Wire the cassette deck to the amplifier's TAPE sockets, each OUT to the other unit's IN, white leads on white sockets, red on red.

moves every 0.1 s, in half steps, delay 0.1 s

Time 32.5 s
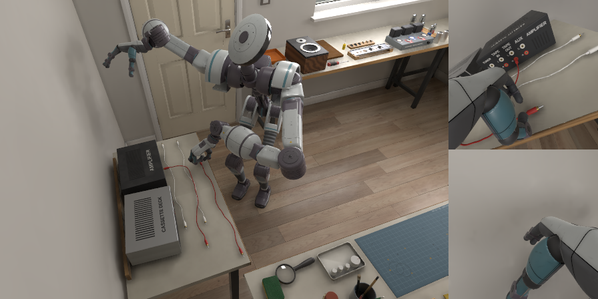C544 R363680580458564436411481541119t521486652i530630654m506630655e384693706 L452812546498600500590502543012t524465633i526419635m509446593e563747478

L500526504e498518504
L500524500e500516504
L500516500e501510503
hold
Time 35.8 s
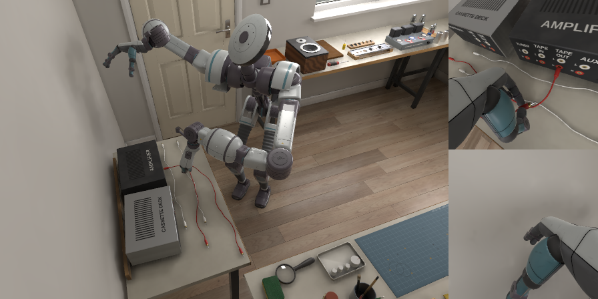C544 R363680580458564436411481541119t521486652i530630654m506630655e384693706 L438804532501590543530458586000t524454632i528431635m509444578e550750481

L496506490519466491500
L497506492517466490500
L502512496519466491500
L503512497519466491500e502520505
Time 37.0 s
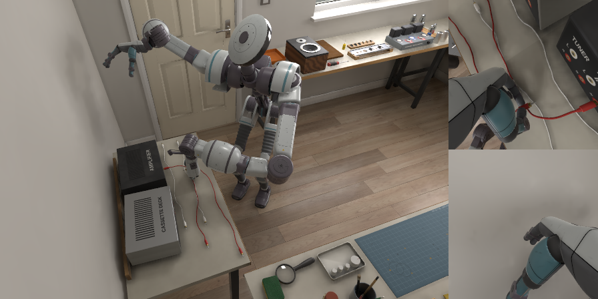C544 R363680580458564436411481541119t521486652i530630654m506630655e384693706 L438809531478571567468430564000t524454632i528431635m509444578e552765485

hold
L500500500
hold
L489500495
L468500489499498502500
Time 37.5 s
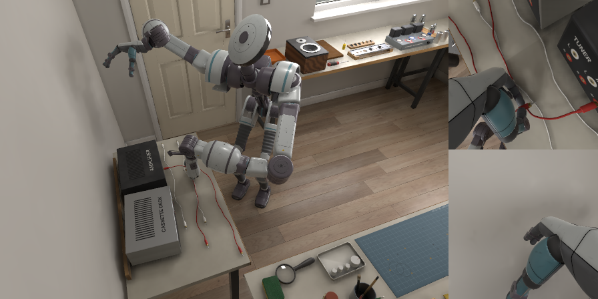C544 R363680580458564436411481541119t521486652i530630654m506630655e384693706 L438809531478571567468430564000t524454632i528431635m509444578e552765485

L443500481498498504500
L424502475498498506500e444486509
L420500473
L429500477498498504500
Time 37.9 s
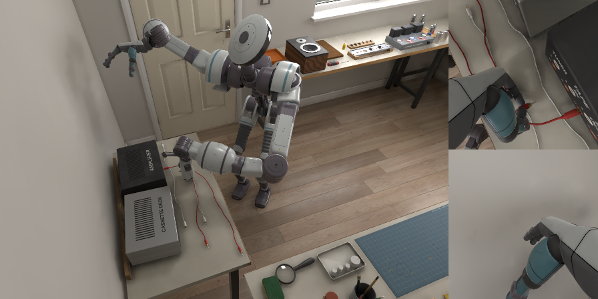C544 R363680580457564436411481541119t521486652i530630654m506630655e384693706 L428809528477571567469430564000t524454632i528431635m509444578e544764487

L447500482498498504500
L464500487
L475500492
L481500494
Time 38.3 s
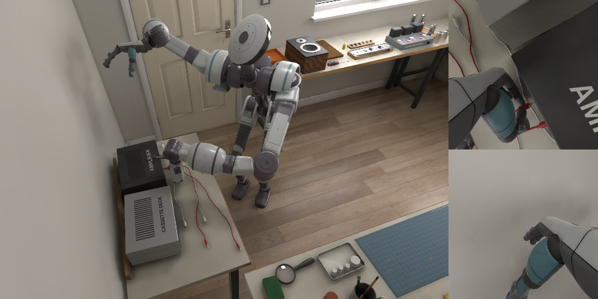C544 R363680580457564436411481541119t521486652i530630654m506630655e384693706 L417809524475571566470429564000t524454632i528431635m509444578e535762489

L484500496
L487500495
L491500496
hold
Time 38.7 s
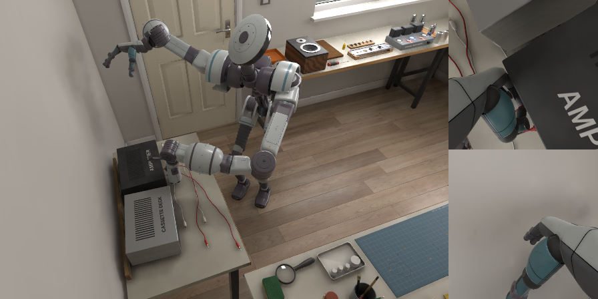C544 R363680580458564436411481541119t521486652i530630654m506630655e384693706 L413810523475571566469429564000t524454632i528431635m509444578e533762490

hold
Lt504481491i504521485
hold
hold
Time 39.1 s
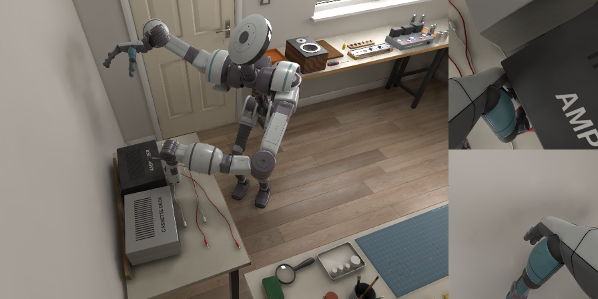C544 R363680580458564436411481541119t521486652i530630654m506630655e384693706 L413810523475571566470429564000t524454632i528431635m509444578e532762490

L498500499499498502500
L494500500497492503500
L490500498495486507500
L488500497495486507500
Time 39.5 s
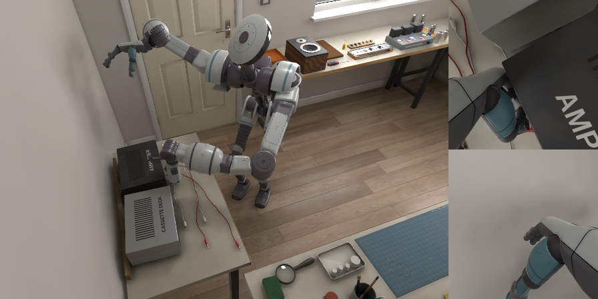C544 R363680580458564436411481541119t521486652i530630654m506630655e384693706 L412810523471571564468430564000t524454632i528431635m509444578e533762490

L486500496497488507500
L483498495498492504500
L483498495499494502500
L483500495
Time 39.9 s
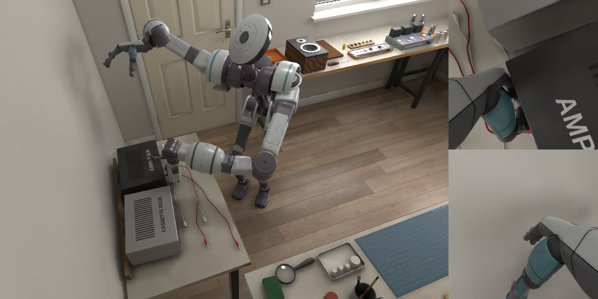C544 R364680580457564436411481541119t521486652i530630654m506630655e384693706 L410809522464571560466430563000t523454632i527430635m509444578e534763490

L484500496t504480489i504521487
hold
L486500496
hold
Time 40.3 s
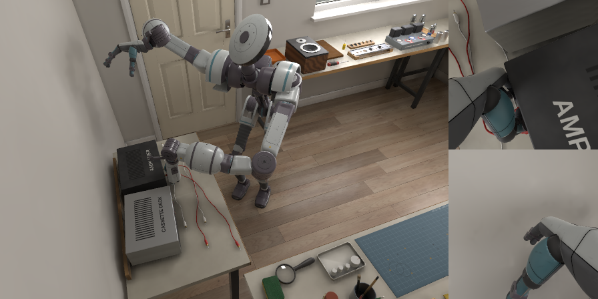C544 R364680580457564436411481541119t521486652i530630654m506630655e384693706 L410809522463571560466430562000t521454632i528430636m509444578e533763491

hold
L488500497500500500500
L487500499500498500500
L486500498
L489500500
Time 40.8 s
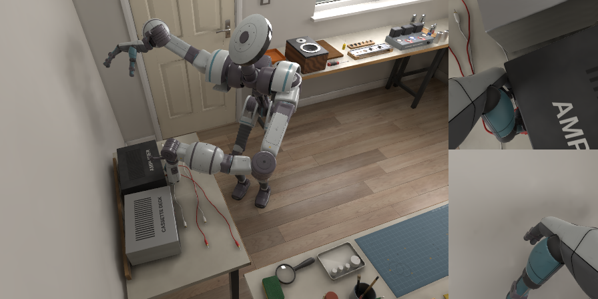C544 R364680580457564436411481541119t521486652i530630654m506630655e384693706 L409809522463571559465430562000t520453632i528430636m509444578e533763491

L496500500
L501500503500504500500
L503500503e504492495
L503500503500504500500
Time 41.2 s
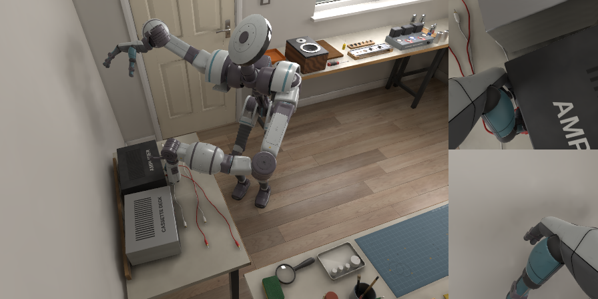C544 R363680580458564436411481541119t521486652i530630654m506630655e384693706 L410809522463571560465430562000t521454632i528430636m509444578e533764491

L503500503
hold
hold
L501500503t503490495i502511494
L499500502t499500500i500501500
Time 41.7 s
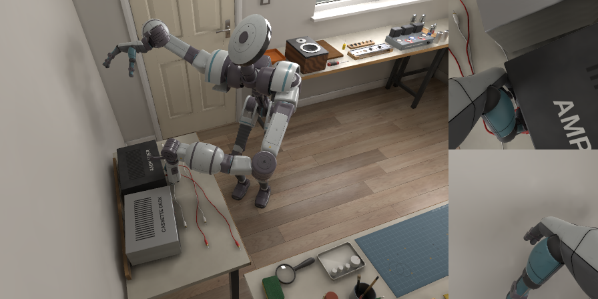C544 R363680580458564436411481541119t521486652i530630654m506630655e384693706 L410809522464571560466430562000t522454632i528431636m509444578e533763490

Lt500501500i499500500
L497500501i499499500
Lt500501500
L501500503i500499500
L504500502t500505500i499495500m500500501
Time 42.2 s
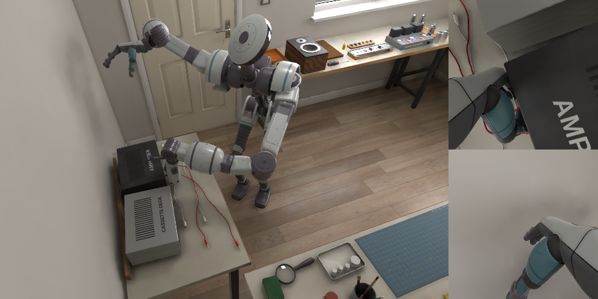C544 R363680580458564436411481541119t521486652i530630654m506630655e384693706 L410809522464571560466430562000t521456633i528429636m509444578e533762490

L504498500t502510501i498490499m500501506
L511488494i498489499m500500507
L519478486t502504500i499495499m500500507
L524470484498502499500m500500507
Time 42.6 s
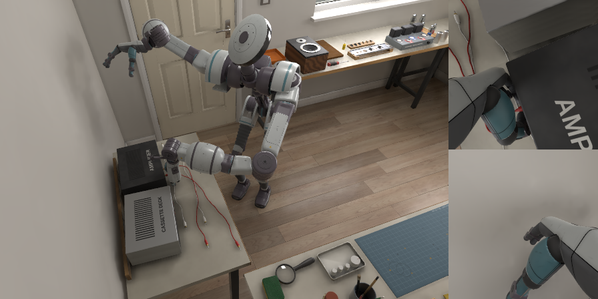C544 R363680580458564436411481541119t521486652i530630654m506630655e384693706 L411809522464571560466430563012t523464633i526419635m509444584e534762490

L524466488496506500500t501500500i500501500m500501506
L524454495493516501500m500501505
L525440502488524504500
L525428508483530504500e515450480
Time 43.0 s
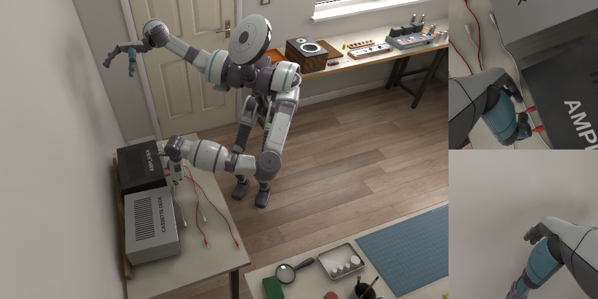C544 R363680580458564436411481541119t521486652i530630654m506630655e384693706 L416802519466573560469431566013t524465633i526418635m509445592e538759487

L523428518481534505500e508442482
L511438535481536505500
L499456554481536505500
L484478574482536506500
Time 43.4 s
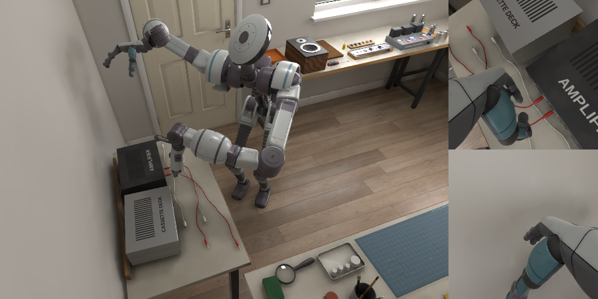C544 R363680580458564436411481541119t521486652i530630654m506630655e384693706 L421788523476579556488440579013t524465633i526419635m509445593e540748483

L475492585481538505500
L470500594481538505500e440480518
L469500595481536505500e437476521
L469500595481536505500e436476523
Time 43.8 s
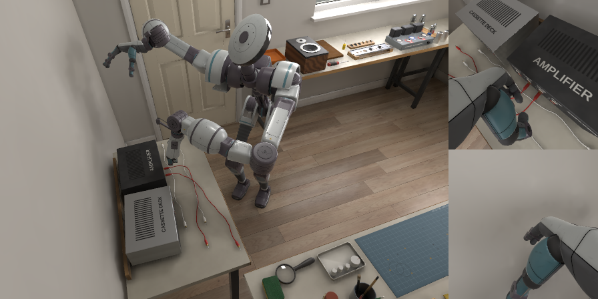C544 R363680580457564436411481541119t521486652i530630654m506630655e384693706 L417786539487586550512452587013t524465633i526419635m509445593e530744486

L469502595482536506500
L469502595482536508500e433474531
L469500595480536507500e433456531
L471502596480536507500e431456536
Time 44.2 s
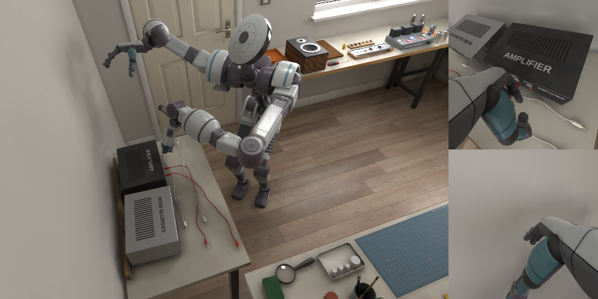C544 R363680580457564436411481541119t521486652i530630654m506630655e384693706 L412786558495592540536464586013t524465633i526419635m509445593e517739491

L470502598481536505500e432464539
L470502598482536506500
L469502595482536508500
L469506585480536507500
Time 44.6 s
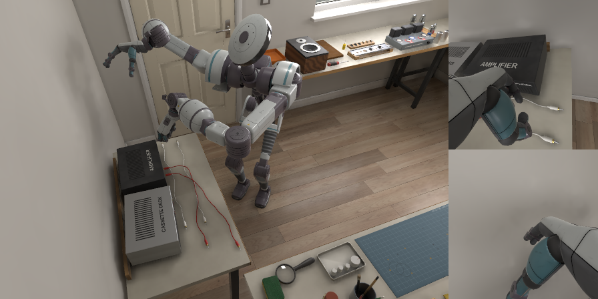C544 R363680580457564436411481541119t521486652i530630654m506630655e384693706 L406787577500596527558478578013t524465633i526419635m509445593e503731500

L468514571480536507500e448502546
L467528547482536506500e468544534
L465540522482534506500e486578524
L462552493482534508500e506592511
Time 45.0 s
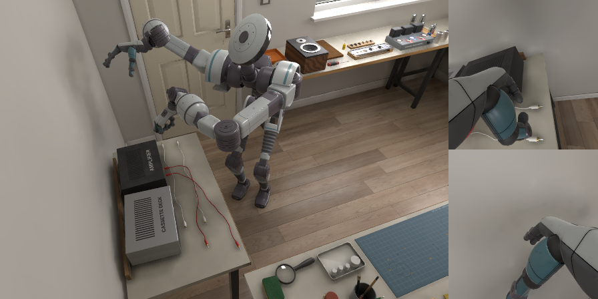C544 R363680580457564436411481541119t521486652i530630654m506630655e384693706 L400790591501599513577491563013t524465633i526419635m509445593e492732509

L462558478482532508500e517592507
L469554470487526505500e526584500
L480542476490520504500e521568502
L489524485e515542500
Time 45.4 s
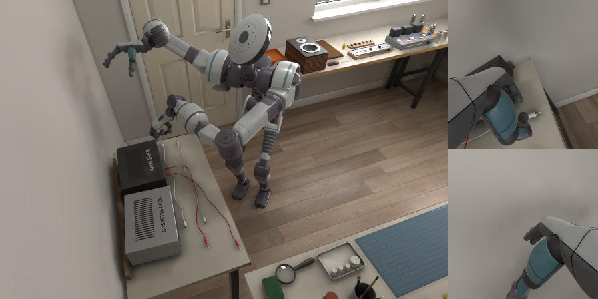C544 R363680580458564436411481541119t521486652i530630654m506630655e384693706 L392800588499600501589500545013t524465633i526419635m509445593e494749512

hold
hold
hold
L502524496500504500500e511534505
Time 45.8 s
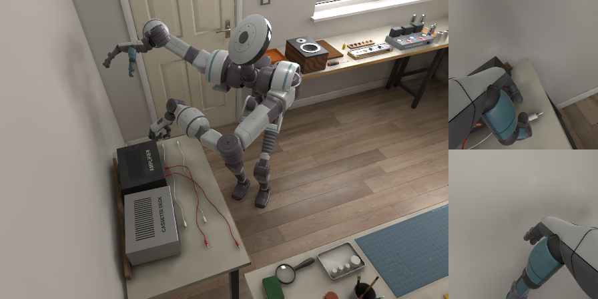C544 R363680580458564436411481541119t521486652i530630654m506630655e384693706 L391803586497600499591503541013t524465633i526419635m509445593e495755512

L503546493500506500500e526566506
L504558491502508501500e532584511
L503550493502506501500e531580515
L502542496500504500500e524566516
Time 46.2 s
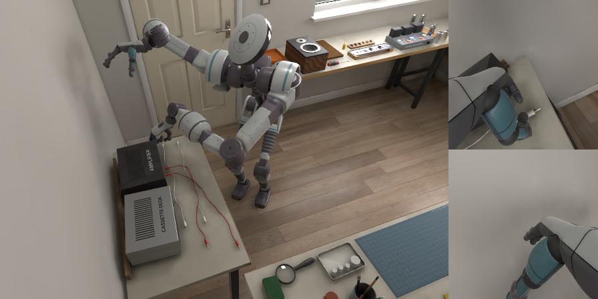C544 R363680580458564436411481541119t521486652i530630654m506630655e384693706 L391810585497600499593503537013t524465633i526419635m509445593e499765513

L500532500e516550518
L500526500e514540514
L501524498e512536514
L503518499e508524508
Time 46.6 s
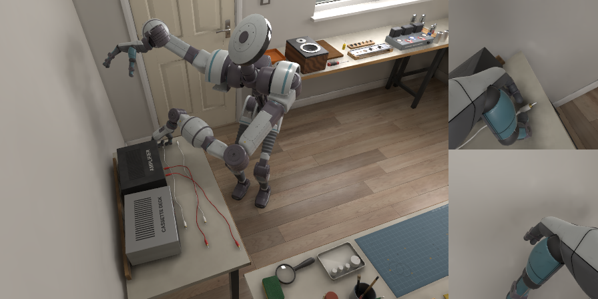C544 R363680580458564436411481541119t521486652i530630654m506630655e384693706 L391817585497600499593503536013t524465633i526419635m509445593e503776516

L500506500e503508503
hold
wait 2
L500506500t500497501i500503501
L500508500t500496501i500504501
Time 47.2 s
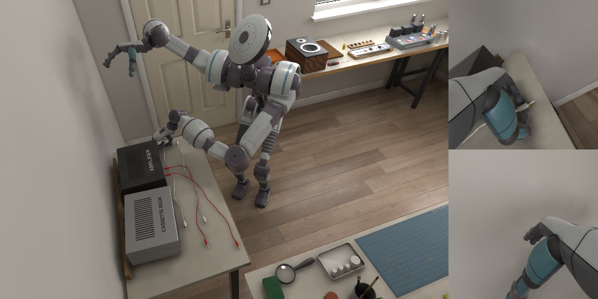C544 R363680580458564436411481541119t521486652i530630654m506630655e384693706 L391818585497600499593503536012t524465633i526419635m509445593e504779517

Lt500496500i500504500
Li500504500
Li500504500
Lt500499501i500504501
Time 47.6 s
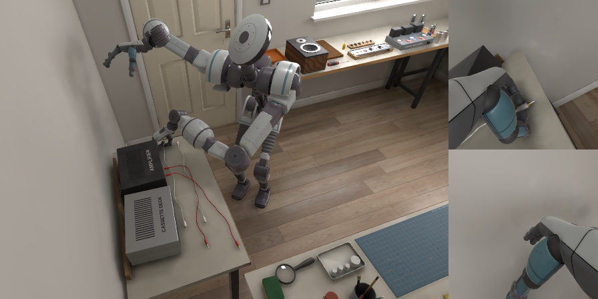C544 R363680580458564436411481541119t521486652i530630654m506630655e384693706 L391818585497600499593503536006t524461633i526423634m509445593e504779517

Lt500498501i500504501
L501506498t500497501i500504501
L501498498t500496500i500504501
L501490498t500496500i500501501
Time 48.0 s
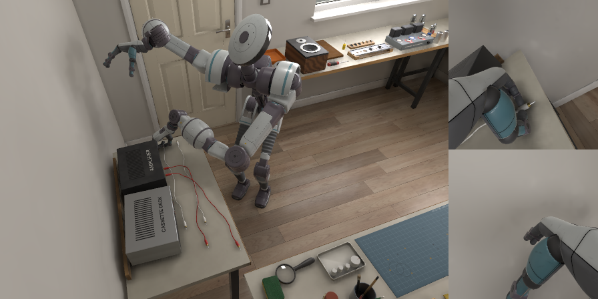C544 R363680580458564436411481541119t521486652i530630654m506630655e384693706 L391818585497600499593503536001t524459633i527429635m509445593e504779517

L502484501t501497498i501503498
L507478505t502489494i502511493m500500497
L521470511t503482489i504518488m500501496
L536462517t503480489i504519488m500501496
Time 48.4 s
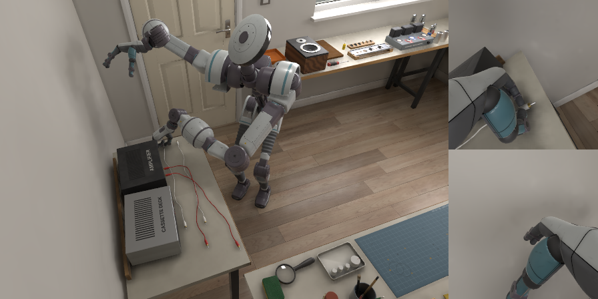C544 R363680580458564436411481541119t521486652i530630654m506630655e384693706 L392816585497600499593503536000t524456632i527431635m509445592e504778517

L556452521503494499500t503480490i504520488m500500496e507492488
L567448517505486498500m500500496e509494489
L558458496509476495500i504520487m500500496e508490486
L541474474510468491500m500500496e506470476
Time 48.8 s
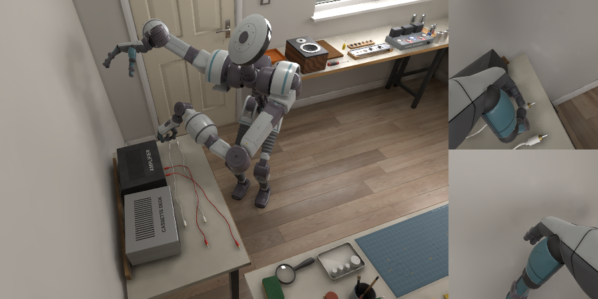C544 R363680580458564436411481541119t521486652i530630654m506630655e384693706 L402807588497600501592502540000t524455632i528431635m509446586e506777515

L528484460513462490500e501446466
L525486456513462490500m500500496e502430460
L526488454513462490500e504428458
L526486454512462492500e505428461
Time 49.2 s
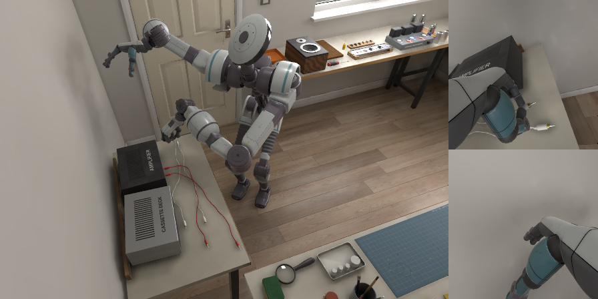C544 R363680580458564436411481541119t521486652i530630654m506630655e384693706 L409803582501600509580494560000t524455632i528431635m509446582e507769508

L526486454514460493500m500498498e509430463
L525486456514460493500e513446469
L525486456512462492500e513448473
L527488457512462492500e517440470
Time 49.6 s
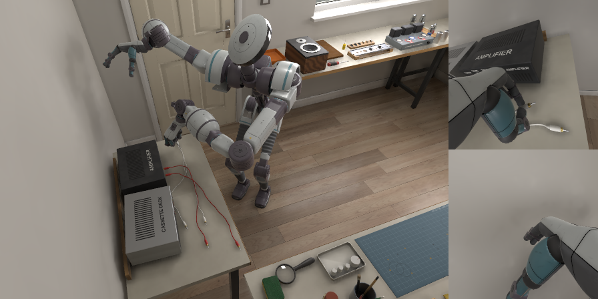C544 R363680580458564436411481541119t521486652i530630654m506630655e384693706 L414800574502598519560484578000t524455632i528431635m509444579e509756501

L527486457512462492500e519440471
L527488457515462491500e522448472
L527488455515462491500e526456474
L527488455512462492500e525452476
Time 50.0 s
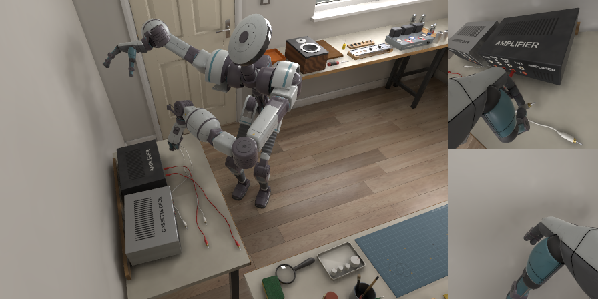C544 R363680580458564436411481541119t521486652i530630654m506630655e384693706 L420797565501596529536473589000t524455632i528431635m509444578e513745495

L527492457512462492500e527456477
L528496460512464492500e530480480
L528504460514462493500i505521485e534494482
L528512460514462493500e531482483
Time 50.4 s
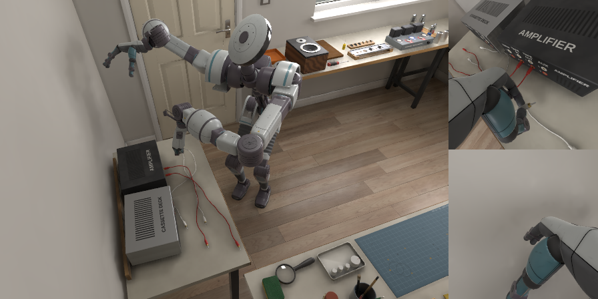C544 R363680580458564436411481541119t521486652i530630654m506630655e384693706 L425796557497593537510464593000t524455632i528431635m509444578e519737490

L528518458512462492500e534486482
L528518460512464492500e534508486
L529520462512464492500e538526488
L527518466512466492500e534528490
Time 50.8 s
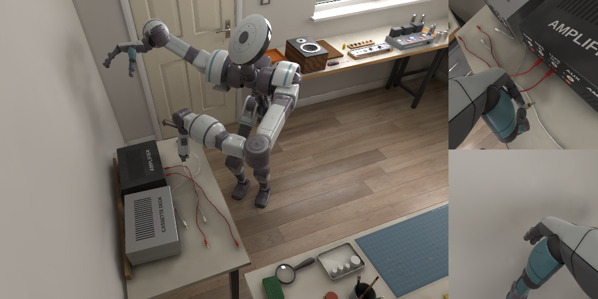C544 R363680580458564436411481541119t521486652i530630654m506630655e384693706 L430799549490590544483455588000t524455632i527431635m509444578e526737486

L522516472511472494500e529524493
L515512480508480497500e522514494
L506508490503490497500
L503502497
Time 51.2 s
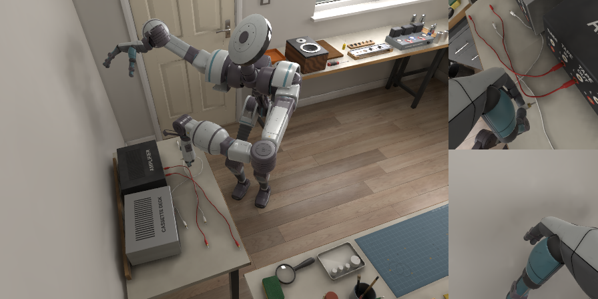C544 R363680580458564436411481541119t521486652i530630654m506630655e384693706 L434801543484586548465450579000t524455632i527431635m509444578e533741484

hold
L500500500
hold
hold
L477500493499498502500
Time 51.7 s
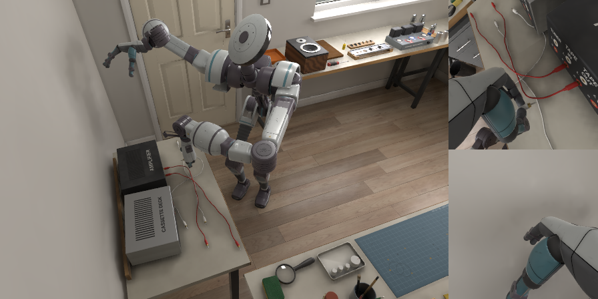C544 R363680580458564436411481541119t521486652i530630654m506630655e384693706 L435802543485586548463450578000t524455632i527431635m509444578e533742484

L452500484
L429500477498498504500
L418500472
L422500474498498504500
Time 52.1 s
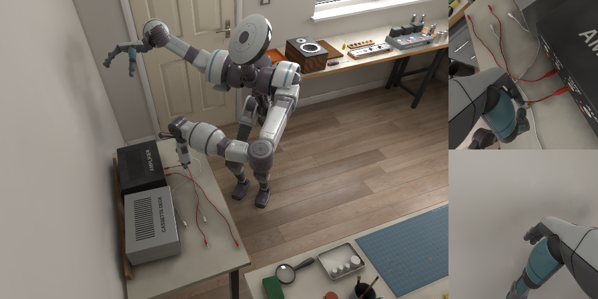C544 R363680580457564436411481541119t521486652i530630654m506630655e384693706 L427802540483586547463450578000t524455632i527431635m509444578e528741486

L435500479e457490519
L456500486497498503500
L470498490t504481491
L480500492
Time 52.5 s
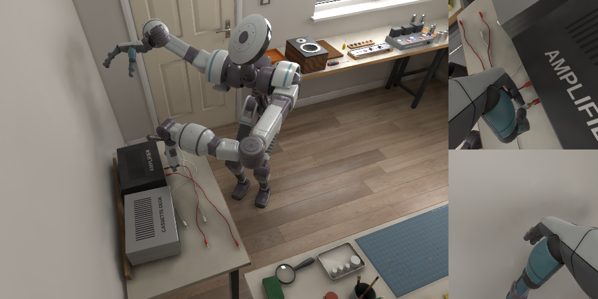C544 R363680580457564436411481541119t521486652i530630654m506630655e384693706 L413802536482587547463450578000t524455632i527431635m509444578e519740490

L483500493
L487500495
L488500497
hold
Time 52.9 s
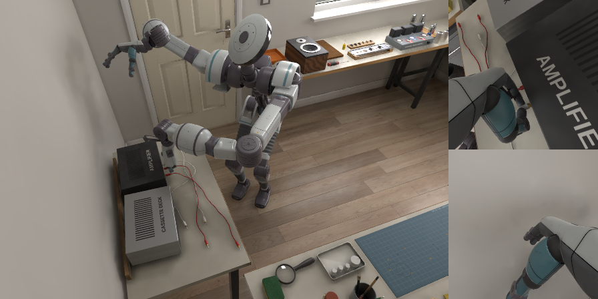C544 R363680580458564436411481541119t521486652i530630654m506630655e384693706 L410802535482587546463450579000t524455632i527431635m509444578e517740492

L496500498
L498500499
hold
hold
